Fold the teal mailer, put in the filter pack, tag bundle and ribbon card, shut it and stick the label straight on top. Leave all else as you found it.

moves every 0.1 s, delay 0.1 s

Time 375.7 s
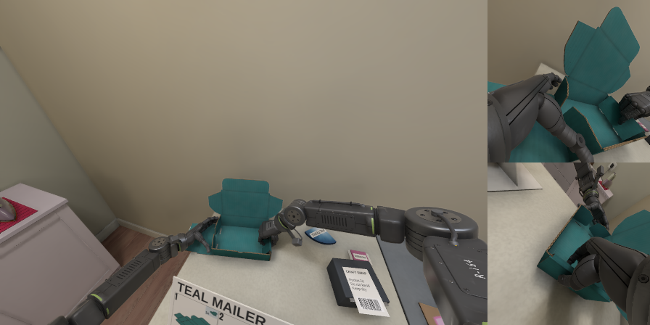C533 R521653342509600499401509512009t513524604i513555605m505538555r492536548l482534544e596577304 L470653351597524494494500400081t513531589i517390590m503389591r490389587l474395569e408616264

Ri500501500m500499503r500499503l501499502
Rt500505499i500497499m500500503
Rt501510498i501492498m500500502r500500501
Rt501515496i502487497m500501500r500501498l500501499 Li502502503m501502503r499502503
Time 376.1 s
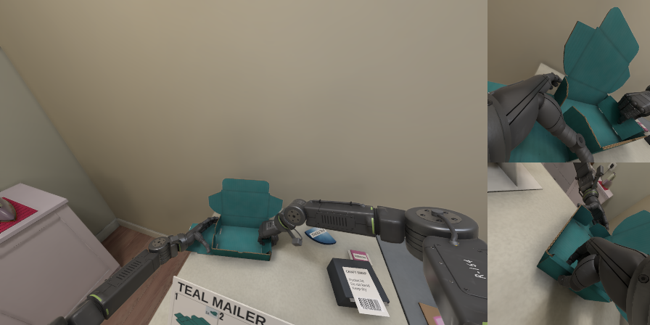C533 R521653342509600499401509512010t513523604i513555604m506537556r492534552l482533546e596577304 L470653351597524494494500400081t513531589i517390590m503389591r490389587l474395569e408616264

Rt501517495i502487496m500500498 Li505493495m501503505r497499501
Rt501514496i501492498m500500498l500500498 Li504492493m501502504
Rt501510497i501497499m500500498r499500498l500500498 Li503491492m500499502r498496499
Rt500507498i500500501m500500498 Lm500496500r499496498
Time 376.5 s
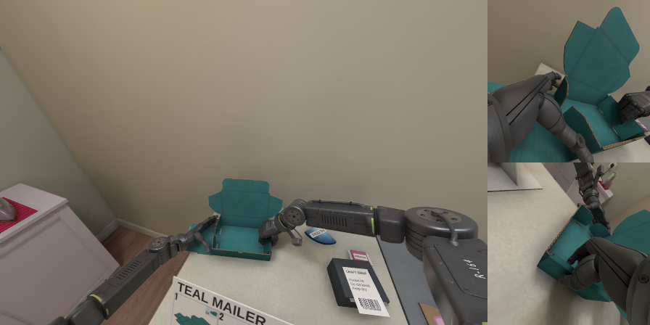C533 R521653342509600499401509512007t513525604i513551604m506538555r492535550l482534545e596577304 L470653351597524494494500400081t513531589i522384585m504392595r487388589l474395569e408616264

Rt500505499i499501500m500499499l500501499 Li501497497m500496499r499496498
Rt500503500i499501500m500499501l500500501 Li500499499m500495499r499495497
Rt500502500i500501500m500499503r500500502 Lm500495499r499496497
Rt500502499i500502500m500499504r500499503l501499502 Lm500496498r499496496
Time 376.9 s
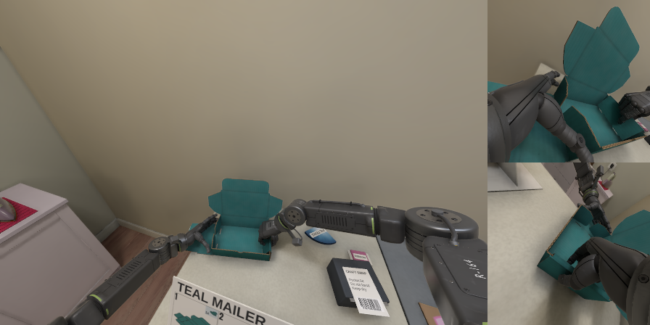C533 R521653342509600499401509512009t513524605i513554605m506537554r491535548l482534544e596577304 L470653351597524494494500400081t513531589i523379581m504385594r486381585l474395569e408616264

Rt500501499l501499503 Lm500495497
Rm500500504r500499502 Lm500495497r500498498
Rt500503500i500498500r500500502
Rt501508499i501494499r500500501 Lm500497498
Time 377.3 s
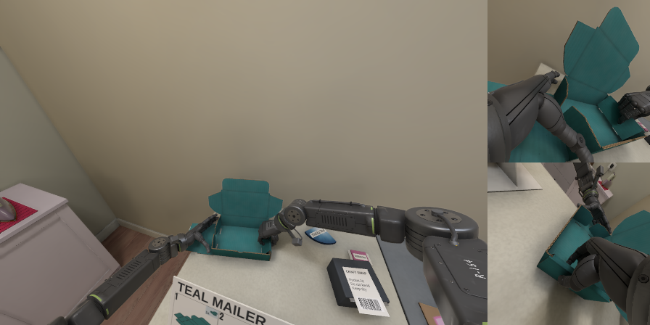C533 R521653342509600499401509512011t513523604i513556605m506537557r491534552l482533547e596577304 L470653351597524494494500400081t513531589i522379581m504379591r485378582l474395569e408616264

Rt502514497i502489497m499500500r500501499l500501499 Lm500497498
Rt501513496i501491497m500500498r500500498l500500498 Lm500497498
Rt500509498i500496499r500500498l500500498 Lm500497498
Rt501506498i499500500m500500498r500500498l500500498 Lm500497498
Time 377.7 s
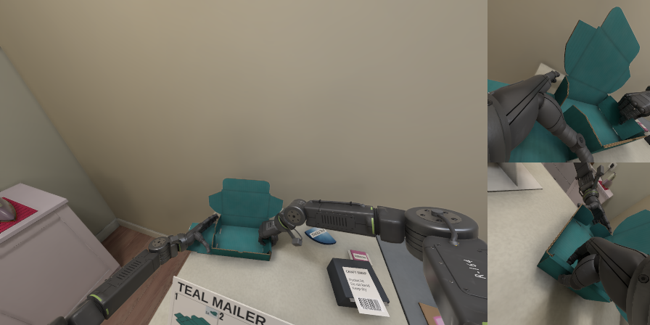C533 R521653342509600499401509512007t513525604i513552604m505538557r491535551l482533546e596577304 L470653351597524494494500400081t513531589i522379581m504375589r485378582l474395569e408616264

Rt500504499i500502501r500501498l500501499 Lm500497498
Rt500503499r500501499 L504499501500502500500m500498498
Rt500502499i500502500m500499501r500500501l501500501 L508499502500504500500
Rt500502500m500499502r500499502l501500502 L511499502
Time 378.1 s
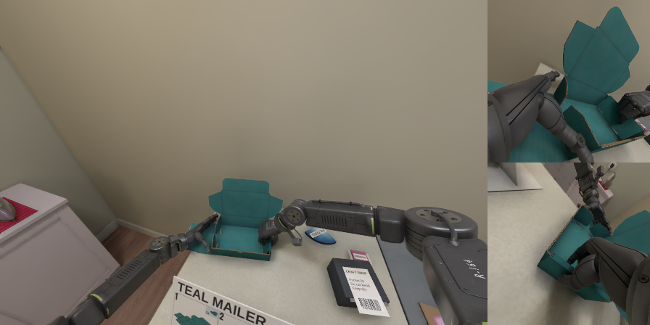C533 R521653342509600499401509512009t513524604i513554605m505538556r492535549l482534545e597577304 L470653351597524493493500400081t513531589i522379581m504372586r485378582l474395569e409616264

Rt500501500m500499503r500499503 L511499500
Rt500504499i500498500l500500502 L507499499
Rt501510498i501493499m500499500r500500499l500499500
Rt502511497i501492498m500500497l500500498
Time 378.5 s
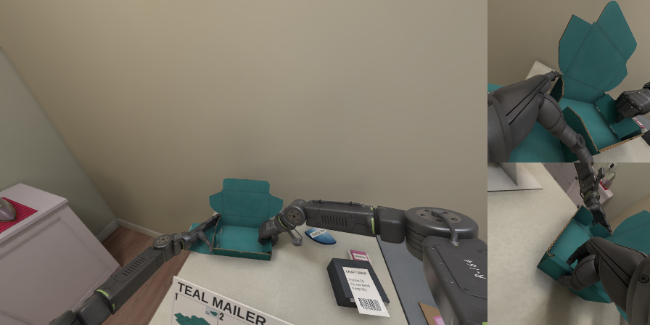C533 R522653342509600499401509512010t512523605i513555605m505537558r492534552l482534547e597577303 L473653352597524490490500401081t512531588i522379581m504372586r485378582l474395569e410616266

Rt502510498i501495499r500500498
Rt502507498i499500500r500500498
Rt501505499i499503501r500501499
Rt501504499m500500501r500501500 L500500498
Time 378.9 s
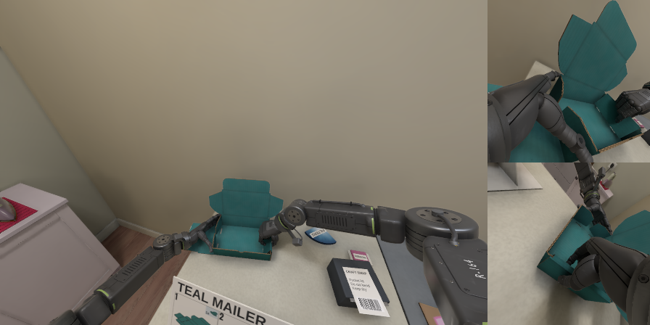C533 R522653342509600499401509512009t512523604i513553605m505537555r492535549l482534545e597577303 L473652352597524490490500401081t512531588i522379581m504372586r485378582l474395569e410616266

Rt501503499i500502500m500500502r500500502l500500501 L498500497
Rt501503500m500500503l500500502 L500500496500498500500
Rt501503500i500501500m500500503r500499502l500499503 L503500496500496500500
Rt501506499i500498500r500500502 L504499497500496500500
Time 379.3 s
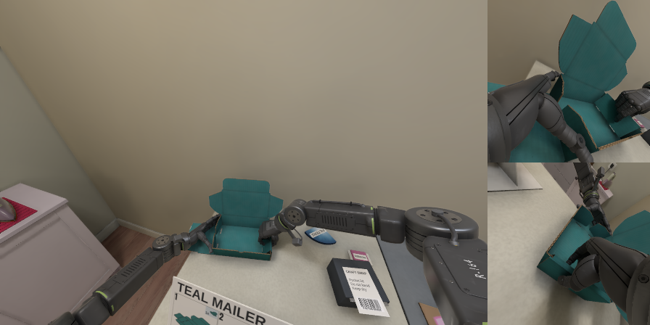C533 R521653342509600499401509512011t512522605i513556605m505537557r492535551l482534546e596577303 L473653351597524491491500400081t512531588i522379581m504372586r485378582l474395569e410617265

Rt502508498i501496499m500499500r499500500l501500500
Rt502507498m500500499r500501499l501501498
Rt502506499i500499500
Rt502508499i500499500r500500499
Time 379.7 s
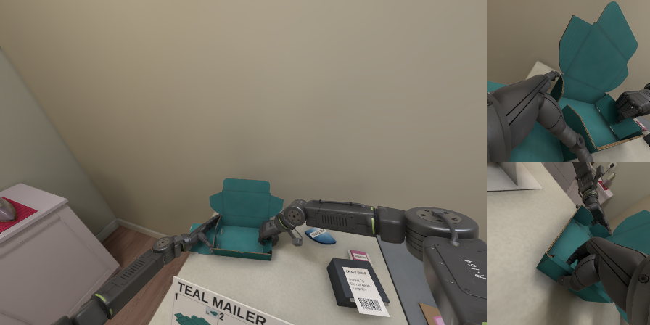C533 R522653342509600499401509512011t512522605i513554604m505537558r492535551l482534546e597577303 L474653351597524493493500400081t512531588i522379581m504372586r485378582l474395569e409617264

Rt502512497i500494499m500500498r500500499 Lm500504504
Rt502511498i500495499r500500498l500500498 Lm500513511
Rt502508498i500498499m500500498 Lm500513511
Rt502507499i500501500l500500499 Lm500513509
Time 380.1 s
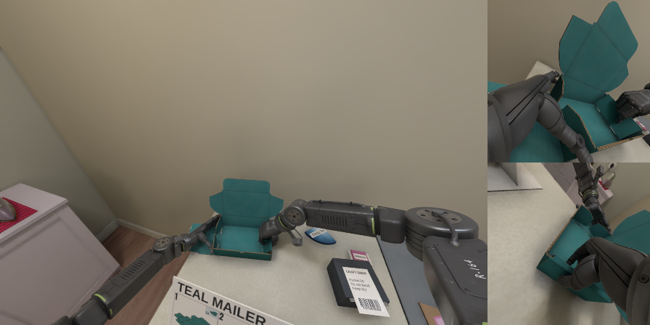C533 R522653342509600499401509512010t512522605i513553604m506537556r492535549l482534544e597577303 L473653351597524493493500400081t512531588i522379581m503378592r485378582l474395569e409617264

Rt502505499i500502500m500500501l500500501 L502500498m500514509
Ri500502501r500500501l500500502 Lm500514509
Rt501505499i500502501m500500502r500500502 Lm500514508
Rt500505499m500500502r500500503l500500502 L503499498500500500500m499515508
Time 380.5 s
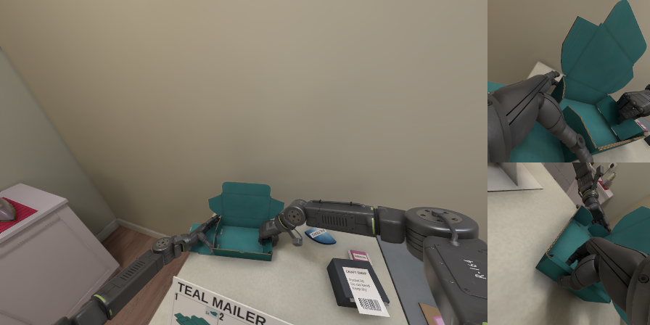C533 R522653342509600499401509512012t514521605i513556605m506537556r492535550l482534546e597577303 L473653351597524494494500400081t512531588i522379581m504383595r485378582l474395569e409617264

Rm500500502 Lm499515508
Rt500505499m500500502r500499502l501499502 Lm499515507
Rt499505499m500500502
hold
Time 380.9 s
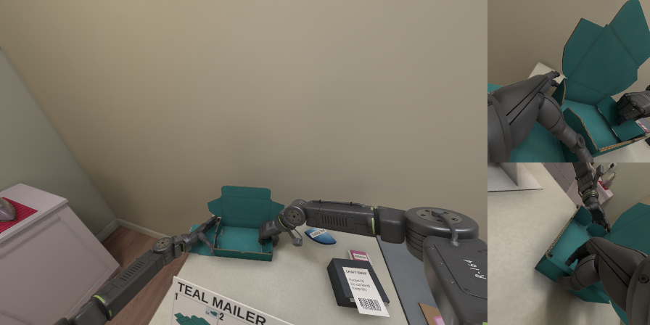C533 R522653342509600499401509512014t514519605i513557605m506537559r492534553l482533548e597577303 L473652351597524495495500400081t512531588i522379581m503388598r485378582l474395569e409617263

Rt499507499r500500501
Rt499509498i500497499
Rm500500499r500500499l500501499 L502500498m501501502
Rt500510498i500496499m500500498r500500498 Lm502499501
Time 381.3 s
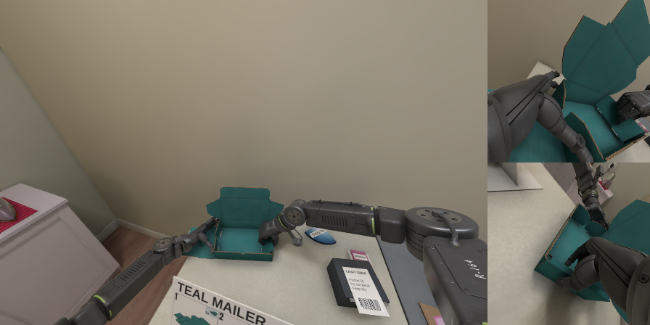C533 R522653342509600499401509512014t513519605i513556605m506537560r492534554l483533548e596577303 L474653351597524494494500400081t512531588i522379581m502395601r485378582l474395569e409617264

Rt501513497i501494498m500500497l500500498 Lm503498500
Rt502516496i501490497r500500498l500500498 Lm501498499
Ri501492498m500500497r500500498
Rt502514497i500496499r500500498l500500498 Lm499500499
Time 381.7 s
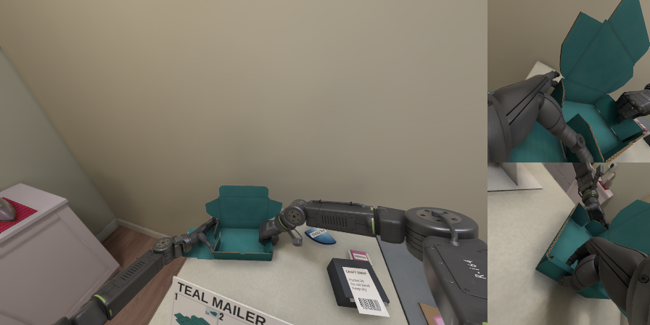C533 R522653342509600499401509512008t512522604i513550603m506537557r492534551l482533546e596577303 L474653351597524494494500400081t512531588i522379581m504391600r485378582l474395569e409617264

Rt502511497i500501500m500500498r500500498l500501498 Lm498502501
Rt502508498i500504501m500500498 Lm498504502
Rt502506499i499505502r499501499 Lm498505503
Rt502505499i499504501m500499500l500500501 Lm499506503
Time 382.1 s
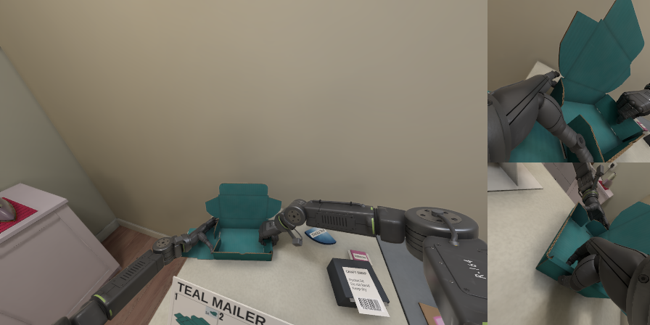C533 R522653342509600499401509512009t513523604i513552604m506538555r492534549l482534544e596577303 L474653351597524494494500400081t512531588i522379581m503391600r485378582l474395569e409617264

Rt502504499m500499502r500501501
Rt501504499i500501500m500499503r500500502l500499502 Lm502500500
Rt501503499i500501500m500500504r500500503l501499502 Lm503498499
Rt501505499i500499500l501499502 Lm504498499
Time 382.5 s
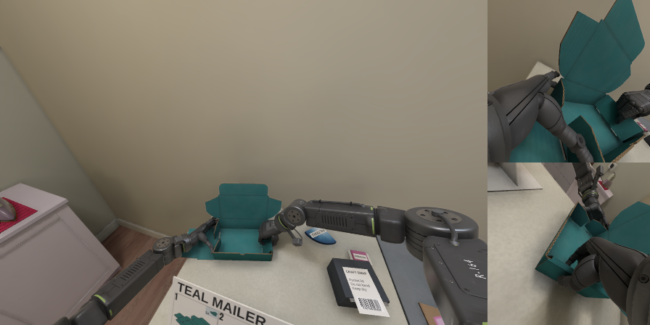C533 R521653342509600499401509512012t513522605i513556605m506537556r492535550l482534546e597577303 L474653351597524494494500400081t512531588i522379581m503392601r485378582l474395569e409617264

Rt500508499i500497500 Lm503499500
Rt500512497i501492498m500500499r500500499l500501499 Lm501501501
Rt501513497m500500498r500500498l500500498 Lm499503502
Rt501509498i501497499l500500498
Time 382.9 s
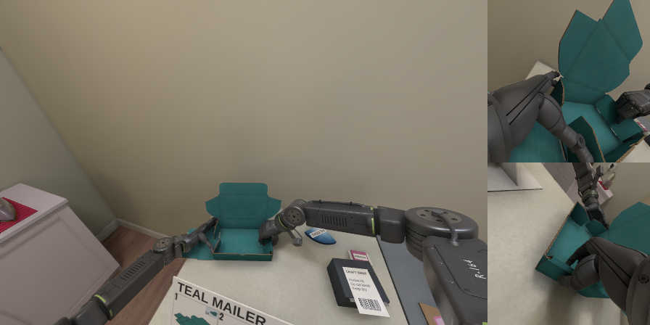C533 R522653342509600499401509512010t512522605i513552604m506537558r492535551l482534546e596577303 L474653351597524494494500400081t512531588i522379581m505390600r485378582l474395569e409617264

Rt501507499i500502501m500500498r500501498l500501498
Rt501505499i500504501r500501499l500501500
Rm500499500r500500501
Rt501504499i500503500m500499502l500499502
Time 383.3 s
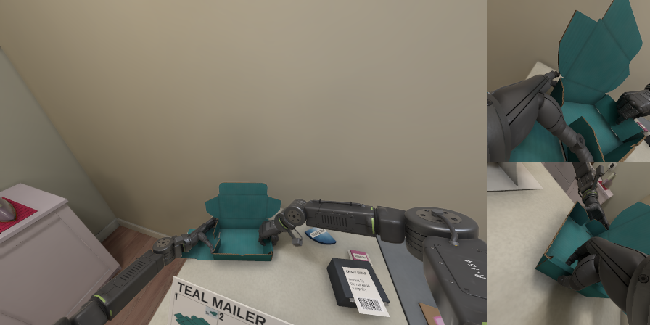C533 R522653342509600499401509512011t513522605i513554605m506538556r492535549l482534545e596577303 L474653351597524494494500400081t512531588i522379581m505391600r485378582l474395569e409617264

Rr500499502
Rm499500503r500499502l501499502
Rt500508498i500496499
Rt501513497i501491498m499500500r500500499l501500500
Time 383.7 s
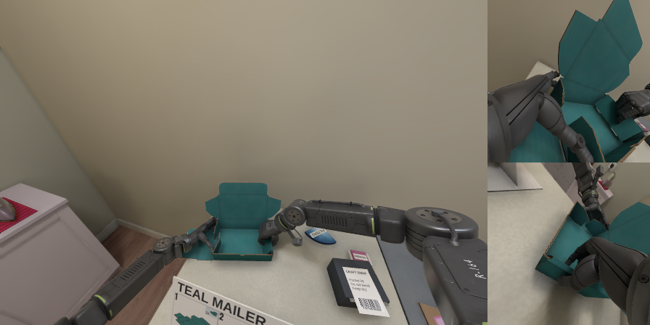C533 R521653342509600499401509512012t513522605i513557605m505537558r492534552l482533547e596577303 L474653351597524494494500400081t512531588i522379581m505391600r485378582l474395569e409617264

Rt502519495i502485496m500500498l500501498 L498499499
Rt502520494r500500498l500500498 L487497498500499501500
Rt501516495i500495498m500500498r500500498l500500498 L475493496500498502500
Rt501511497i499501500m500500498r500500498 L467483487500495505500m498501500
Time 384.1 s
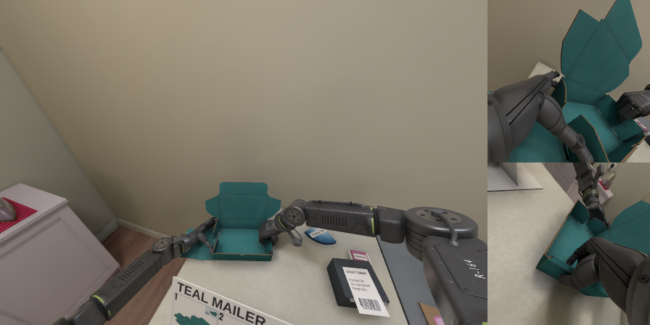C533 R521653342509600499401509512005t513525604i514548603m505538557r492534550l482533545e596577303 L472652350597525494494500400081t512531589i522379581m505392601r485378582l474395569e409617263

Rt501507498i499504501m500500498r500501498l500501498 L468475480500493506500
Rt501505499i500504501l500501499 L479479481500494505500m499499499
Rt501503499i500504501m500499499r500501500l500501500 L490488489
Rt500502500m500498500r500500502l500500502
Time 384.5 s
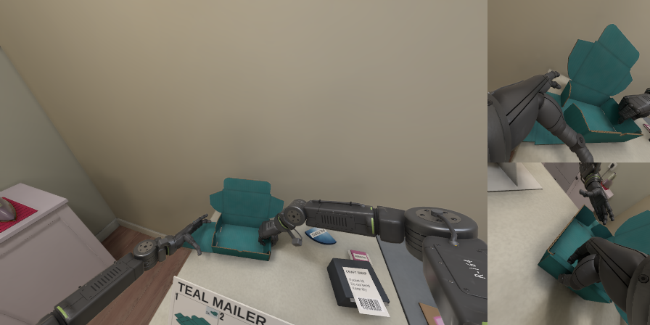C533 R522653342509600499401509512008t513525604i513553604m505539556r492535548l482534544e597577304 L463646346595531501501500400081t512531589i522379581m503392601r485378582l474395569e397611256

Rt499501500i499502501m500498501r500500503
Rm500499502l501499503
Rt499501499i499501500m500499503r500499502
Rm500499504r500499502l500499502
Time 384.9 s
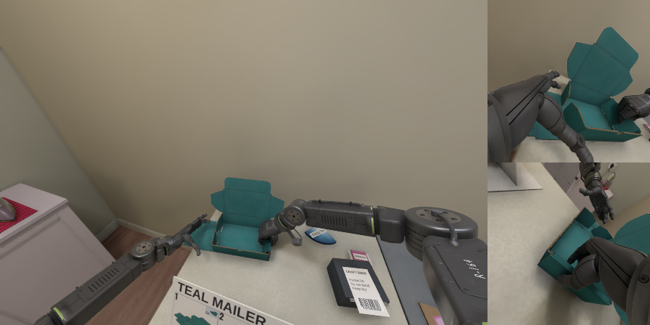C533 R521653342509600499401509512010t513524605i513556605m505537556r492535551l482534546e596577304 L462646345595531501502499400081t512531589i522379581m503392600r485378582l474395569e396611255

Lt500498502i499503504m500505502r500501501
Rr500500501l500500501 Lt500493507i495512512m500530505r501517513l500505505
Rr500500501 Lt500487511i492523518m501560489r503555518l502528517
Rt499502500 Lt501484511i492524516m502561465r505580491l506561507
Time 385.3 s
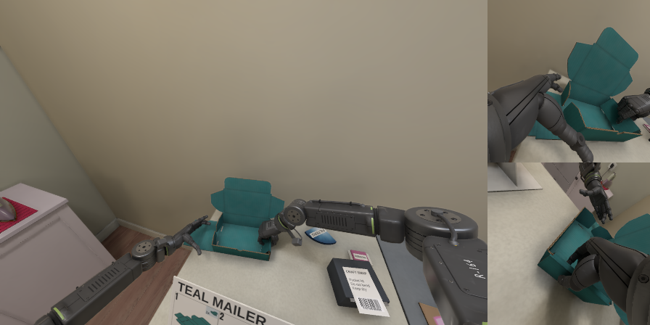C533 R521653342509600499401509512011t513523604i512557605m505536559r492534553l482533548e597577304 L462646345595531501501499400081t512527593i519387589m503413605r486390591l474399573e396611255

Lt502487508i495520511m502536461r505566463l508564478
Lt500492504i498511505m501512476r502531461l506540465
L500499499r501506480l502511476
Lm500501496
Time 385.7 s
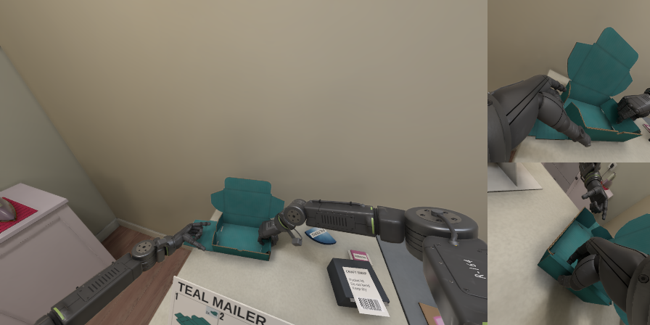C533 R521653342509600499401509512011t513523604i512557605m505536559r492534553l482533548e597577304 L462646345595531501501499400062t513512603i513411604m505464566r491467560l482467554e396611255

Rt499503500i501497500 L501499500501501500500r500500498l500500498
Rt500507498i502493498r500500499 L508496512501506500500r500500496l500500497
Rt500510498i502491498m500500498r500500498l500500498 L514495521501510500500m500500499r500500498l500500498
Rt500507498i501495499 L512495519r500500498l500500498
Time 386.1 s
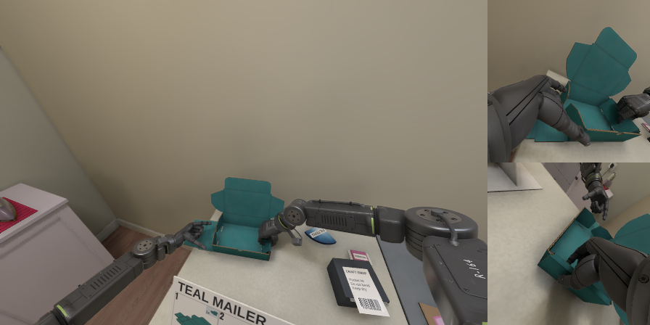C533 R522653342509600499401509512008t513524604i514553604m505537559r492534553l482533548e597577304 L464645349595531496496500400061t513511603i513411604m505464563r491467557l482467551e399611260

Ri500498500r500500498 L507497510
Rt499504499i499501500m500500498l500501499
Rt499503499i499502500m500500499r499501499
Rt499502500m500499500r500501500
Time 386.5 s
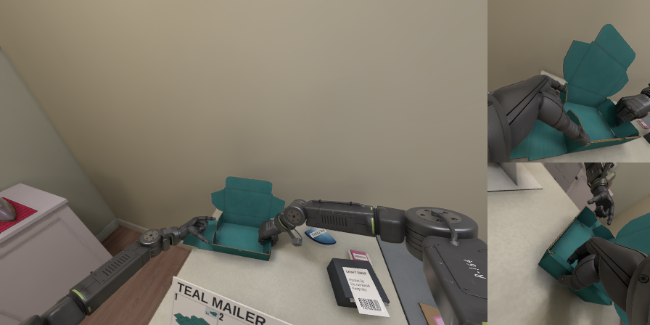C533 R521653342509600499401509512008t512524604i513554604m505538557r492534551l482534546e596577304 L465644351595531493492500400061t513511603i513411604m505464563r491467556l482467550e401611263

Rt500502500i500502501m500499501r500500501l501499501
Ri500500501m500499502r500500502l501499502
hold
hold
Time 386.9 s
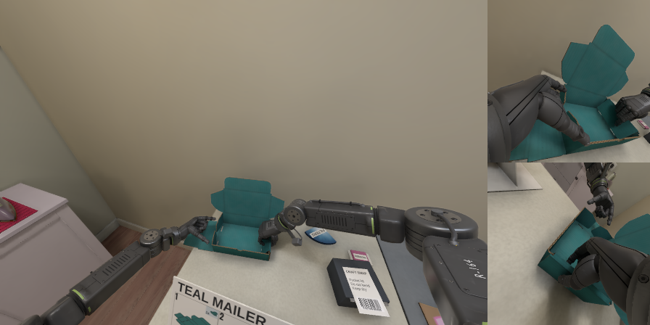C533 R521653342509600499401509512010t512524605i513556606m505537558r492534552l482533547e596577304 L465644351595531493493500400061t513511603i513411604m505464563r491467556l482467550e401611263

Rt500502499i500500499m500500502r500500501 L512499508500504500500
Rl500500501 L523499516500507500500
Rt500501500 L523501516
Rt500503500i500498500r500500501 L514505509
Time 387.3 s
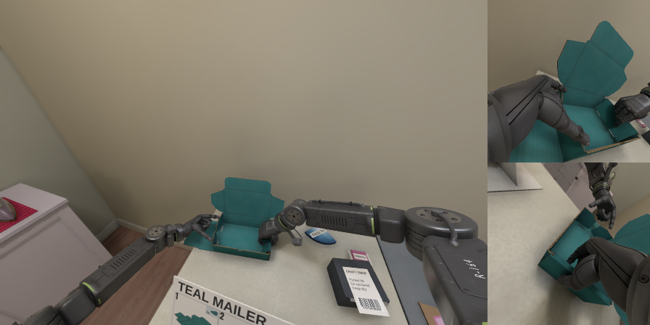C533 R521653342509600499401509512010t512523604i513556605m505537560r492534553l482533548e597577304 L470644354595530488488501401061t513511603i513411604m505464563r491467556l482467550e404611267

Rt501507499i501493499r500499500 L504508502
Rt501512496i501489497m500500498r500500498l500500498 L501508499
Rt501510497i501492498 L499506499
R500499499t501507498i500498499r500500498
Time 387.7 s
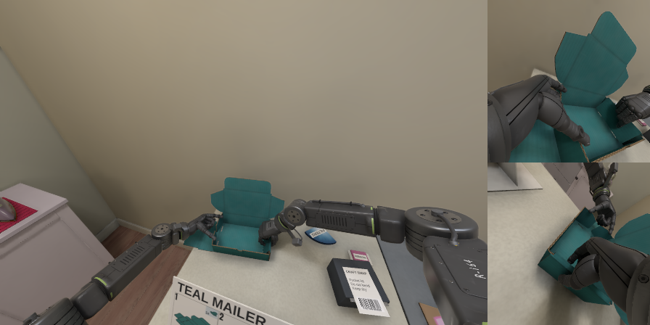C533 R522653342509600499401509512007t513525604i514551604m505538559r492534552l482533547e597577303 L472647356594531487486500401061t513511603i513411604m505464563r491467556l482467550e408612270

Rt500505499i499502500m500500497r500500498l500501498 Lt499499500
Rt500503500i499503501m500500498r500501498 Lt498499500
Rm500499499r500501500 Lt497499500
Rt500502500i500501501l501500501
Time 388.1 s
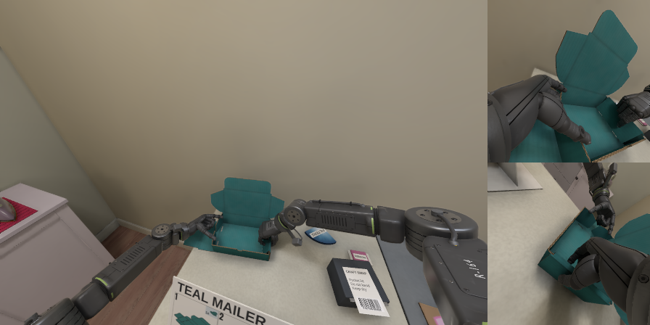C533 R521653342509600499401509512009t512524605i513554605m505538558r492535550l482534545e596577304 L472647356594531487486500401061t515511603i513411604m505464563r491467556l482467550e408612270

Ri500501500m500498501r500500502l501499502
Rt500501499m500499501r500499502 Lt497500500
Ri500501500m500499502r500499502l500499502 Lt496500500
hold
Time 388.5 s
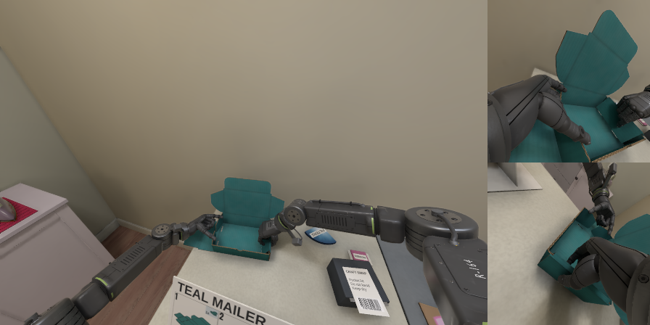C533 R521653342509600499401509512010t512523605i513556605m505537558r492534552l483533547e596577304 L472647356594531487486500401061t514511603i513411604m505464563r491467556l482467550e408612270

Rr500500501 Lt496499500
Rt500504500i500498500 Lt496499500
Rt500505499i500496499r500500499 L500501499
Rm500500499l500501499 L500503499499500500500t496499500
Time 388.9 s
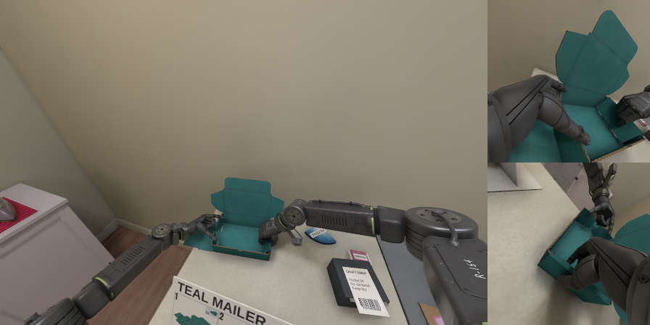C533 R521653342509600499401509512010t512524605i513556605m505537559r492534553l482533548e596577304 L472647356594531487486500401061t514511603i513411604m505464563r491467556l482467550e408612270

Rt500504499i500498499 L501504499498500500500t495499500
Rt500503500i500499500 Li500502500
Rt500502500 Li499502500
Ri500500501m500499500 Li498503500
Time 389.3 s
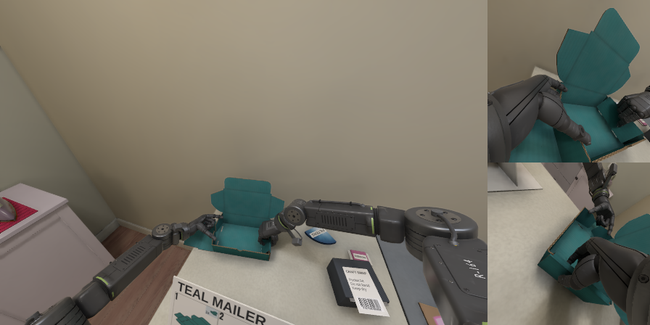C533 R521653342509600499401509512010t512524605i513555605m505537559r492534552l482534547e596577304 L472648356594530487487498401061t515511603i515412604m505464563r491467556l482467550e409612271

Rm500499501r500500501l500500501 Lt493498500i497503501
Li497504501
Ri500500499m500500501 Li497505501
Rm500500501r500500501l500499501 Lt493499500i498505501
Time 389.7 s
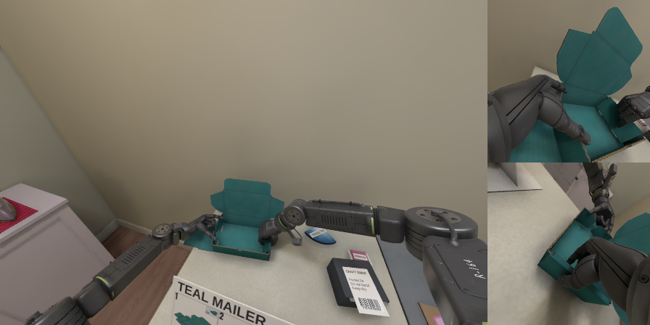C533 R521653342509600499401509512010t512523605i513556606m505537560r492534553l482534548e596577304 L472648356594530487487498401059t514511603i514415605m505464563r491467556l482467550e409612271

L500503499t496496501i499506502
Rt500502499m500500501 L500504499t498495501i499502500
L500505498t498494501
Rm500500501 Lt497495500i499498499
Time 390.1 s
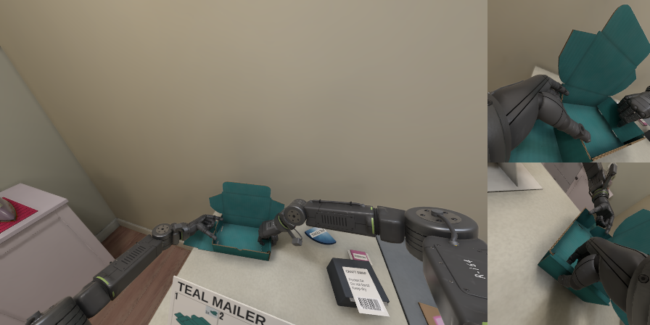C533 R521653342509600499401509512010t512523605i513557605m505537560r492534554l482533549e596577304 L471648356594530487486498401053t516507604i514421606m505464563r491467556l482467550e409612271

Rt501505499i501495499 Lt497483502i499512501m500500499r500499498l501500499
Rt501509498i501490498m500500498r500500498l501501498 Lt497471500i500526499m500500497r500500497l501500498
Rt501514497i501487497 Lt497477500i500522499
Rt501512497i501490498m500500497r500500498 Lt497492500i499505500m500500497r500500498l501500498
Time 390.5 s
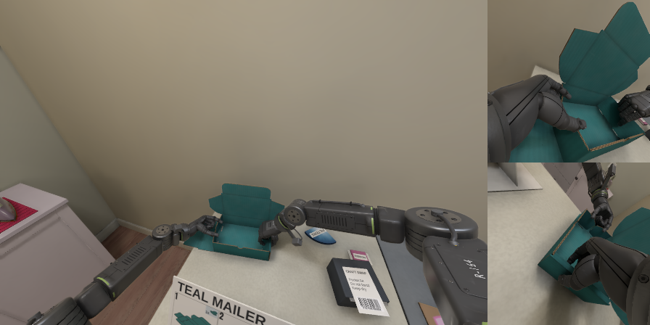C533 R521653342509600499401509512007t512525604i513553604m505537560r492534553l482533548e596577304 L472649356594530487486499401023t516486606i514437606m505464561r492466554l482467549e409613271

Rt501508498i501498500r500500498l500500498 Lt497508500i499489501m500500497r500500498l501500498
Rt500506498i500502500m500500497r500500498 Lt497511500i499487501r500500498
Rt500504499i499504501l500500498 Lt497511500i499488500m500500497r500500498l500500498
Rt500503499r499501499 Lt497510499i499490499r500500498
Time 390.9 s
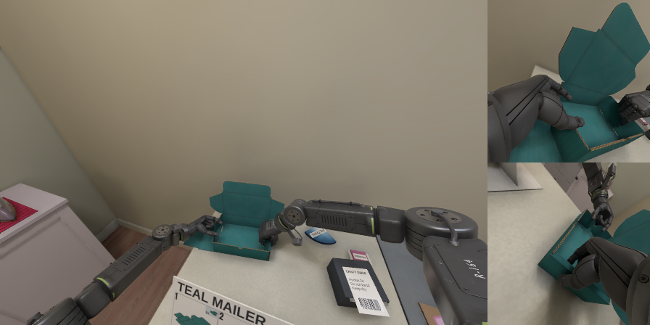C533 R521653342509600499401509512007t512525604i514551604m505538558r492534550l482534546e596577304 L471649356594531487486499401028t515489606i514433607m505463557r492467552l483467546e409613271

Ri499503500m500499499r499501500l500500501 Lt497508499i499490499r500499499l500499499
Rt500502500m500499501r500500501 Lt497507499i499490499m500500501l500499500
Ri500501500r500500502l500500502 Lr500499501l500500501
Rt500502500m500499502r500500502 Lt497505500m500500502l500500502
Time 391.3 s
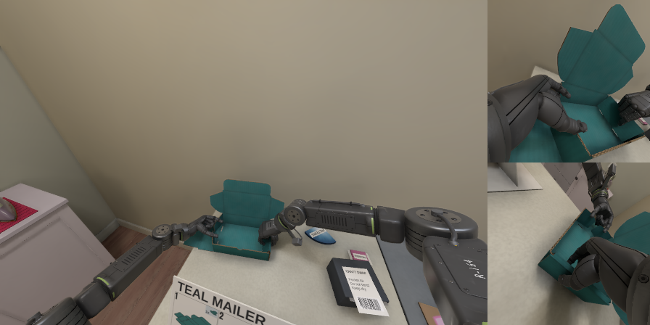C533 R521653343509600499401509512009t512524605i513555604m505537557r492534551l482534546e596577304 L471649356594531487486499401039t516497605i514428607m505463557r492466551l482466545e409613271

Ri500501501m500499502r500500502l500500502 Li498493499m500500502r500500502
Lt496503499m500500503l500500502
Rt500502499m500500502r500500501 L501503500499500500500t496499500i498497499
Rr500500501 Lt497494500i499503500m501499501
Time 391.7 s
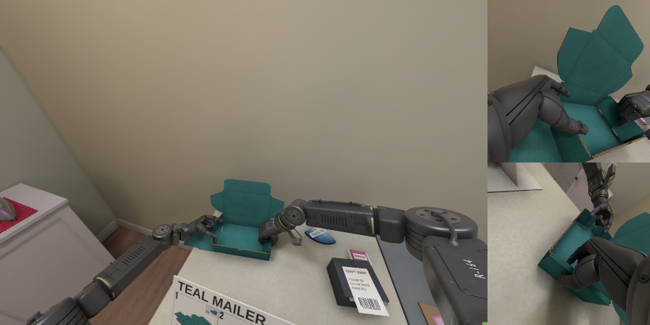C533 R521653343509600499401509512010t512523605i513557606m505536559r492534553l482533548e596577304 L471649356594531487486499401042t516499605i514425607m505464559r492466553l482467548e409613271

L501503500t497491500i499506500m501499498r500500498l500500498
Rm500500501l501499501 Lt497495500i499502500m501500497
Lt497501500i499496499m500500497r500500498
Rr500500501 Lt497505500i498492499m500499498r500499498l501499498
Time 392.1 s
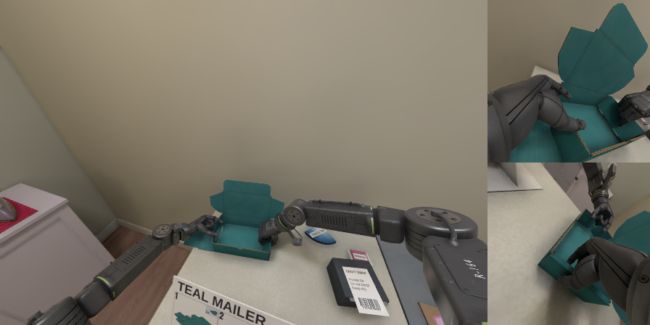C533 R521653342509600499401509512010t512523604i513557606m505537560r492534554l482533549e596577304 L472649356594531487486498401032t516492606i515432607m506464556r492466551l482467546e409613271

Lt497506499i498491499m500499500l501499499
Lt497506499i498491499m500500502r500499500
Lr500500502l500501502
Lt497504500i498492499m500500503
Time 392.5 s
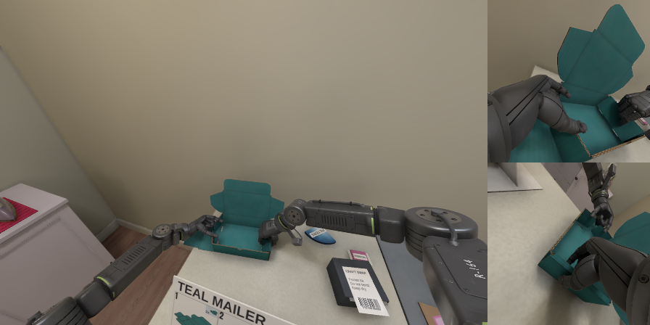C533 R521653343509600499401509512010t512523604i513557606m505537561r492534555l482533549e596577304 L472649356594531486486498401039t515497605i515428607m506463556r492465550l482466545e409613271

Rm500500501 Lr500501502l500501502
Lt497503499m500500503r500501502
L500504499497500500500t498480498i499517497l500500501
L500506498493500501500t499467494i500530493m500499501r499500500l500499500
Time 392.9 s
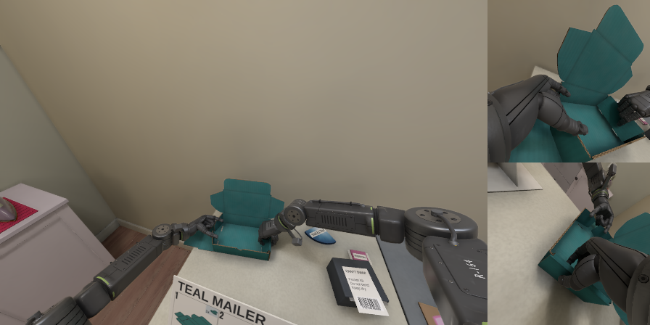C533 R521653343509600499401509512010t512523604i513557606m506537561r492534555l482533549e596577304 L471649356594531486486498401041t516499605i515426607m505464558r492466553l482467547e409613271

L500506497492500501500t500458488i502538487m500499498r500500498l500499498
L500504497494500501500t500472490i502523491m500500497
Lt496516504i496482505m500500504r500500502l501501503
Rt500502500 Lt496530505i498475506r500500502l501502503
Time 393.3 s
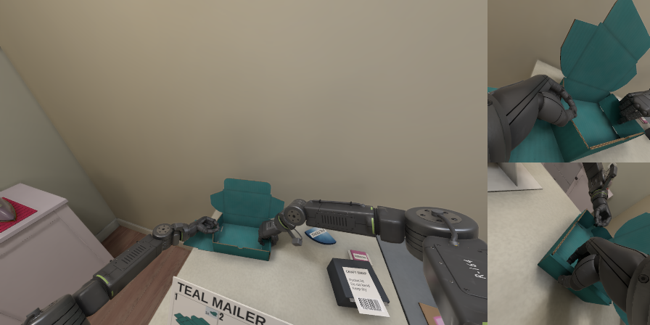C533 R521653342509600499401509512010t512523604i513557606m506537562r492534555l482533549e596577303 L472650355594531484486491401000t516465600i516457600m506463557r492466551l482466546e408611271

Lt496533503i498472504m500500505r500501502
L500500500t494527500i498475501m499500503r500500502l500500501
Lt492520498i497478499
Li497479499
